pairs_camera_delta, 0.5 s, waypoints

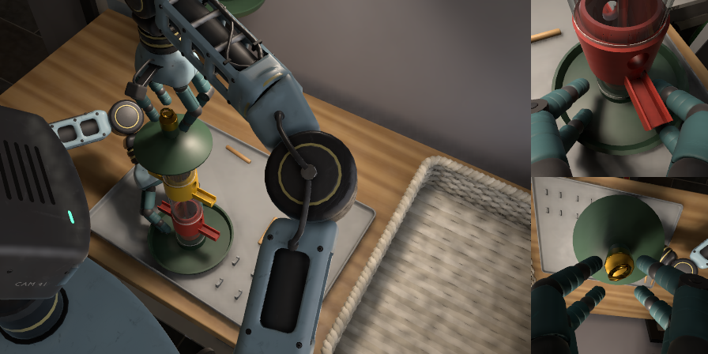R -137 -100 822, -3 59 81, -93 -31 20, 33, tips 18 -24 131, 19 25 131, -19 24 131, -19 -24 131. L -172 79 1094, 45 87 17, -80 48 -36, 60, tips 19 38 131, 19 -38 131, -19 -38 131, -19 38 131. Base. Camera 970, 1 -59 -81

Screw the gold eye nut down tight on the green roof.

R: position x=-20 y=+3 z=-2 rotation rx=+1.6 ry=-38.8 rz=-53.2 grip=+1 thumb thumb_x=+0 thumb_y=+0 thumb_z=+0 index index_x=+0 index_y=+0 index_z=+0 middle middle_x=+0 middle_y=+0 middle_z=+0 ring ring_x=+0 ring_y=+0 ring_z=+0 | L: position x=-1 y=+4 z=+4 rotation rx=+0.1 ry=+0.0 rz=+0.1 grip=+1 thumb thumb_x=+0 thumb_y=+0 thumb_z=+0 index index_x=+0 index_y=+0 index_z=+0 middle middle_x=+0 middle_y=-1 middle_z=+1 ring ring_x=+0 ring_y=+4 ring_z=+0 | base forward=+0 left=+0 turn_left=+0.0
